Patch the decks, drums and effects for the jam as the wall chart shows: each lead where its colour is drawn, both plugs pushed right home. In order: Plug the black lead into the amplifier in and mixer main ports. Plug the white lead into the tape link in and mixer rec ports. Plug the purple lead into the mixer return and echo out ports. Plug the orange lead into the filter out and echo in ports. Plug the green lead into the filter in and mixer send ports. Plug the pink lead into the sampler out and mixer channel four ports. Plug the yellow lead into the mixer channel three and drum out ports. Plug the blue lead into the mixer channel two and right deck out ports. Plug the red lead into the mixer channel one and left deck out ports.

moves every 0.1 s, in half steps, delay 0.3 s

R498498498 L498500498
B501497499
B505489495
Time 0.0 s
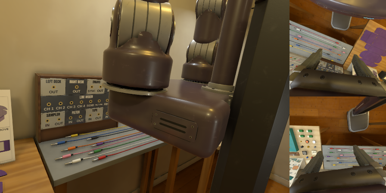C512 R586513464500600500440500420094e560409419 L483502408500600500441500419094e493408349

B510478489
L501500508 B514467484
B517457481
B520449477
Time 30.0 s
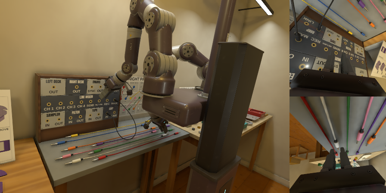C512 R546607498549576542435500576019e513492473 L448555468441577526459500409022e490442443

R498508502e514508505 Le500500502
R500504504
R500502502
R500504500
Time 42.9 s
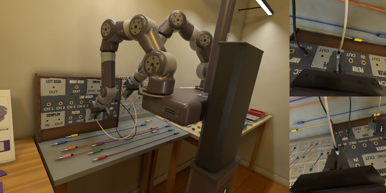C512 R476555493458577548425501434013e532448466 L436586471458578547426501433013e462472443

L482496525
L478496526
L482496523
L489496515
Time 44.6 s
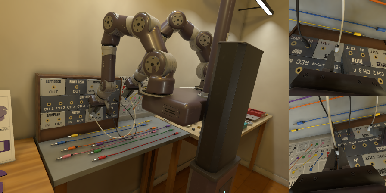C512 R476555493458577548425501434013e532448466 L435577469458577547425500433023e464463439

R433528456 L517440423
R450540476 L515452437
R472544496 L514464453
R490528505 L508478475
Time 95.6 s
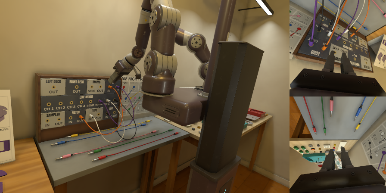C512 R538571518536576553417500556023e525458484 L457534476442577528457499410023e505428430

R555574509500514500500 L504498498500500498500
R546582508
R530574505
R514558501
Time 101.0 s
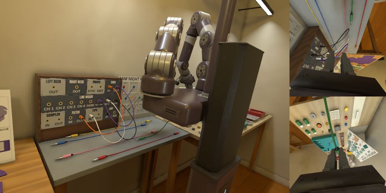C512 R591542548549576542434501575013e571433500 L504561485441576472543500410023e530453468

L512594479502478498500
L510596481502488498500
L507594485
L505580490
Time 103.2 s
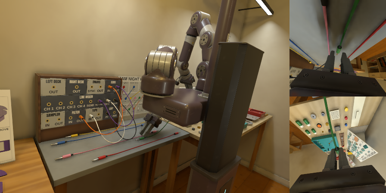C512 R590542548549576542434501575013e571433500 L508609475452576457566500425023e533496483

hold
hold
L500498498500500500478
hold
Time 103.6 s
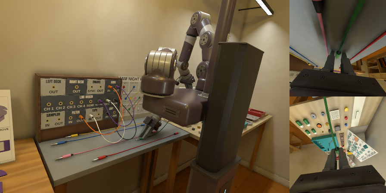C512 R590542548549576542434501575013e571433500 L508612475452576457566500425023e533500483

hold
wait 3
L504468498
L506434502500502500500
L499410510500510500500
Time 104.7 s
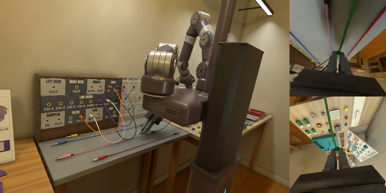C512 R590542548549576542434501575013e571433500 L509601477451577460563500423013e533489482

L467396537500530502500
L469398538500530502500
L469398538500532502500
L469396538500532502500
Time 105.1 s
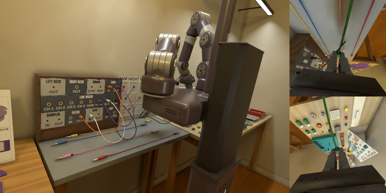C512 R590542548549576542434501575013e571433500 L503579484443577471546500411013e531469476

R494496498500498502500 L467396535500530502500
R468494497500490502500 L459400529500530502500
R438490495502480500500 L450406516500530504500
R412488495502472500500 L435422490500530504500
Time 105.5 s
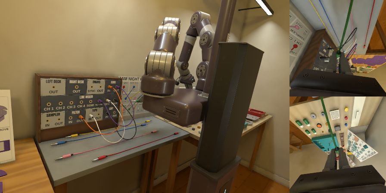C512 R590542548549576542434501575013e571433500 L497557493438577485524500403013e527452467

R398486495500466500500 L421444465500530502500
R392486491500464500500 L414468447500530502500
R391488483500464502500 L417486437500530502500
R394488475500464502500 L419496431500530502500
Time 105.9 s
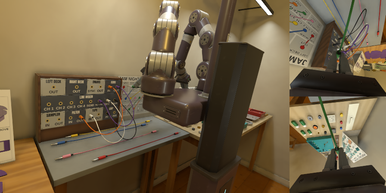C512 R578541548543576548425500566013e567432497 L486538497436577499501500400013e520438454

R396488467500462502500 L422498429500530502500
R399490459500462502500 L422498427500528502500
R404492452500464502500 L422498427500528500500
R409492442498464500500 L422498427500530500500
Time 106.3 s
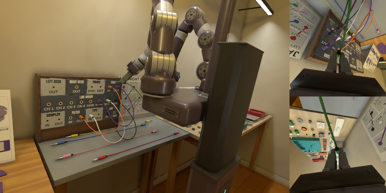C512 R555538546529576558410501544013e560432491 L467534485437577514478500402013e510431440

R413494438498464500500 L424498429500528502500
R426494444500468502500e490500481 L435500436498524502500e484510454
R440496451500474502500e484494477 L446500445498518502500e480506472
R446496455498476502500e484496479 L448500449498516502500e469500483
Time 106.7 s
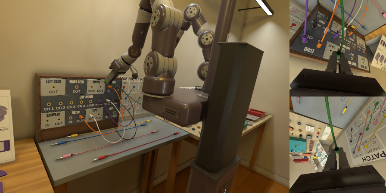C512 R533537536512576564402501518013e556431484 L450533471443577529456501410013e503429425

R440496453498472500500e488502477 L440502447498520502500e445494489
R430496446500470500500e499502486 L433504442498524502500e427496486
R423494437500468502500e486506473 L436526444498524500500e455500488
R418494431500464502500e491500485 L446556451498524500500e399538481
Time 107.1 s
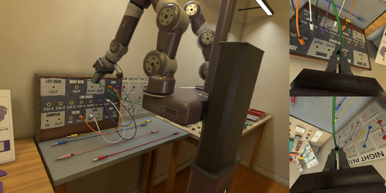C512 R518536525499576565400500498013e552431478 L437533459448576538442501419013e498430418

R416494431500462500500e482508474 L462582469500520500500
R414494431500462500500e478508474 L479598490
R414494431498464502500 L494606501
R418494431498464502500 L502606504
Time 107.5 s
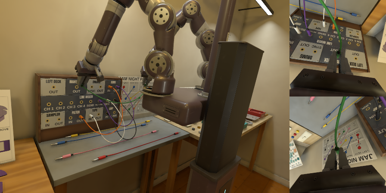C512 R502535512483576562404500474013e549432472 L423540448457577547427500432013e480433414

R419492431500464502500 L502606504
R419492431500464502500 L500606502
R427492438498474502500 L500594502
R442494451498488502500 L502574502
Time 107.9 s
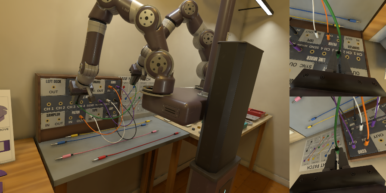C512 R482534497468577556414501449013e544434466 L420562447458577549424501435013e461450416

R466496471 L502546500
R489496487 L504518500
L506502501
hold
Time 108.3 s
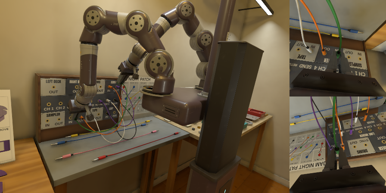C512 R466534484459577549424501435013e538438462 L419583448458577549424500435013e451469418

hold
hold
R502498502
R504498502
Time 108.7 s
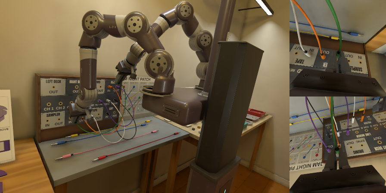C512 R465533483458577548425500434013e537438461 L420585448458577548425500434013e450471419

R506498502 L504498502
hold
hold
hold
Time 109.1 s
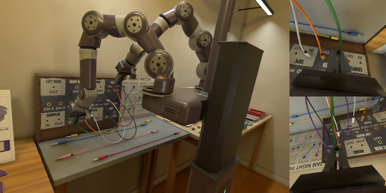C512 R464533483458577548425500434013e537438461 L420586448458577548425500434013e450471419

L500500502
L496502506498498498500
L491500511
L489498515
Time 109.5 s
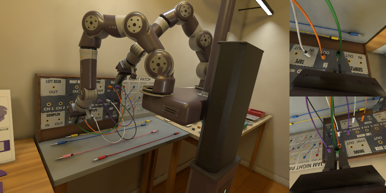C512 R465533483458577548425500434013e538438462 L420586448458577548425500434013e450472419

L489496515
L491496513
hold
hold
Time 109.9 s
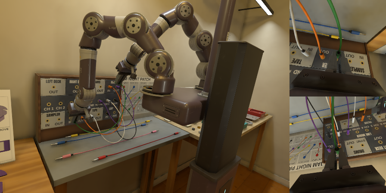C512 R465533483458577548425500434013e538438462 L417586451458578547425500434013e450472421

L502498500
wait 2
L495498508
L489498515
L484498521
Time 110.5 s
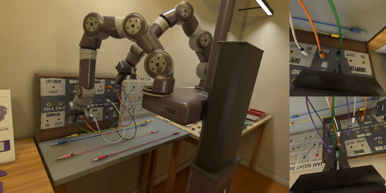C512 R465533483458577548425500434013e538438462 L416586452458578547425500434013e450472423

L482498523
L480496524
L478496526
L484498521
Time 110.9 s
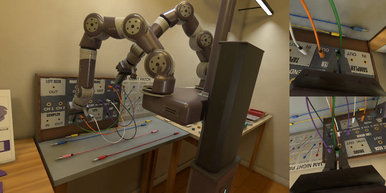C512 R465533483458577548425500434013e537438462 L414586454458578547425500433013e450472424

hold
hold
hold
L493498509
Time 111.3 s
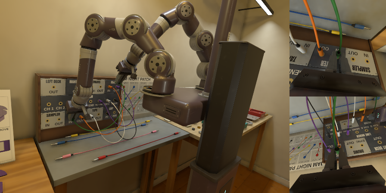C512 R465533483458576549425500434013e537438461 L412586456459579546426501433013e450472426

L498498504504500504514
L498498504504500504510
L504496498
L513470485
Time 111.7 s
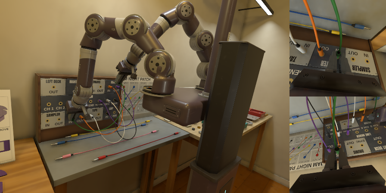C512 R465533483458576549425500434013e538438462 L412586456459579546426500433013e450472426

R501496494 L522442472
R484496479 L524420458500502500500
R463498463 L522410448500502500500
R442500447 L517408443
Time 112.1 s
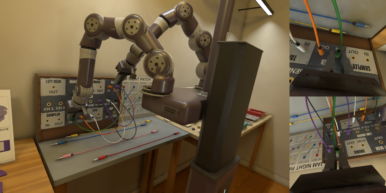C512 R464533484458577548424500434013e537438462 L412584456458577547426500433023e451470425

R431500438 L513408441
R427510438 L513408441
R432526444 L515408441
R453556466 L515408441500502500500
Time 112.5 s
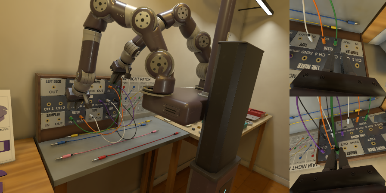C512 R456533476459577549424500435013e532443458 L416566446458577548425500434023e459453415

R473582490 L515412443
R488594503 L512426453500500500500
R493592507500498502500 L509444465
R495578508 L506468480
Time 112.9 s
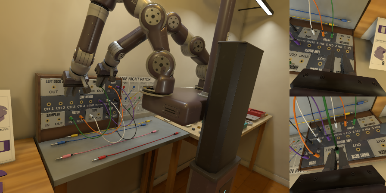C512 R442540465459577549424501435013e522456451 L419546433458577548425500434023e472437406

R498558506
R500532504
hold
hold
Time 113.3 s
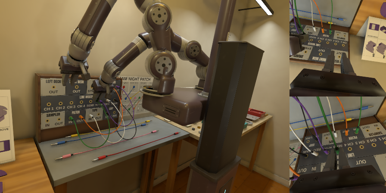C512 R440560466458577549424501435013e515469450 L420534425458577549425500434023e481430402

hold
hold
hold
L504498500
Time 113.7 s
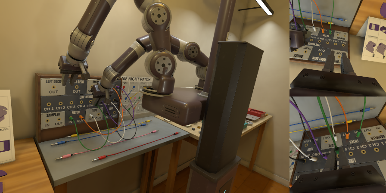C512 R439564467458577548425500434013e514472450 L420534425458577549425501434023e481430402

R504496500
hold
hold
hold
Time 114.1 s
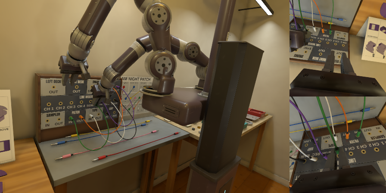C512 R439564467458577549425500434013e514472450 L420534425458577549425501434023e482430402

hold
R501500508
R499502514502502502500
R495502516
R489500515
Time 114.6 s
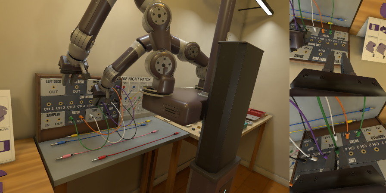C512 R439564467458577549425500434013e514472450 L420534425458577549425501434023e482430402

R487498515
R491498513
R495496508
hold
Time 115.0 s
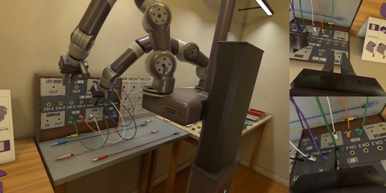C512 R437564470458576550424500435013e513473452 L420534425458577549425500434023e482430402

R504498500
R504498500
R502498502
R495498508
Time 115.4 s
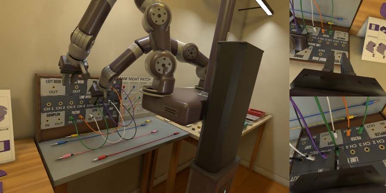C512 R436564472458576549424500435013e512474453 L420534425458577549425500434023e482430402

R489498515
R484498521
R482498523
R480496524
